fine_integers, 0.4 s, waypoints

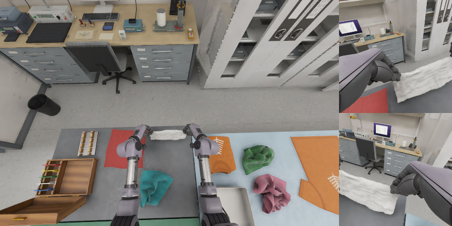R 463 -111 940, 15 47 -87, 99 0 17, 0, tips 15 42 126, 21 50 126, 5 52 125, -12 43 56, -28 40 51. L 464 110 941, 14 -48 -87, -99 2 -17, 0, tips 13 -41 126, 20 -48 125, 5 -50 126, -12 -43 56, -28 -40 51. Base. Camera 220 -2 1777, 41 -1 -91, -3 -100 0
46282,-11106,94050,-19574,-20498,-6752,0,1484,4174,12558,2068,5046,12551,500,5202,12549,-1180,4320,5592,-2769,3989,5085,46420,11047,94057,19389,-20611,6695,0,1309,-4132,12569,2045,-4773,12472,500,-4993,12601,-1180,-4312,5560,-2771,-4000,5081,0,0,0

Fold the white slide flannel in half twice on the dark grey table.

44315,-11073,92098,-19755,-20478,-6934,0,1653,5761,12028,2058,4420,12319,500,4554,12307,-1162,4243,5569,-2731,3923,5135,44426,11110,92079,19540,-20689,6836,0,1668,-5962,11954,2037,-4175,12230,500,-4310,12266,-1161,-4322,5562,-2736,-3953,5102,-1,7,-1
